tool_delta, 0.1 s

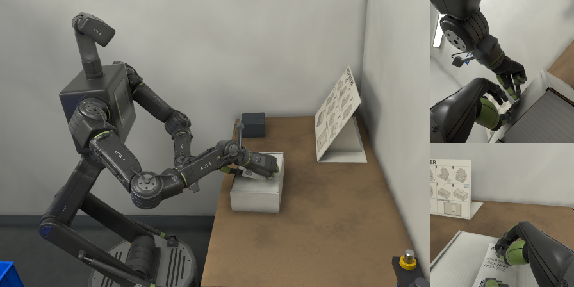R 110 782 1190, 18 82 55, 96 -1 -30, 0, tips 15 41 124, 24 50 125, 6 48 124, -10 41 60, -21 40 55. L 28 771 1203, 80 56 24, -60 78 19, 23, tips 16 -25 124, 24 -63 126, 6 -63 125, -10 -40 65, -22 -39 59. Base. Camera 884, -5 48 88, 99 11 0

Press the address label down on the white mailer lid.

R495498505501499501500t500504499i499498499m500501501r500499500l501500501 L500500500500500500499t498498500i500499500m500500500r500500501l500500500 B500500500
